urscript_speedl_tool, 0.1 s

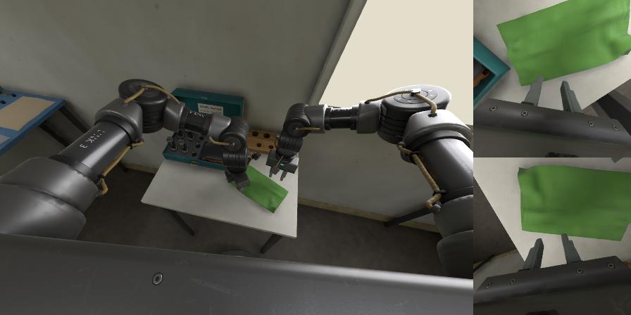R 168 637 352, -5 99 -10, -94 -1 35, 36. L 11 638 315, 7 100 3, 37 0 -93, 36. Base. Head 5 55. Camera 692, 0 82 57, 100 0 0

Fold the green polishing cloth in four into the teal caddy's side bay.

speedl(in_tool([0.002, 0.056, 0.013, -0.06, 0.08, 0.47]), a=5) # right
rq_move(171) # right
speedl(in_tool([0.016, 0.053, 0.012, 0.06, -0.02, -0.57]), a=5) # left
rq_move(172) # left
set_base([0.000, 0.000, 0.00])
set_head([0.00, 0.00])
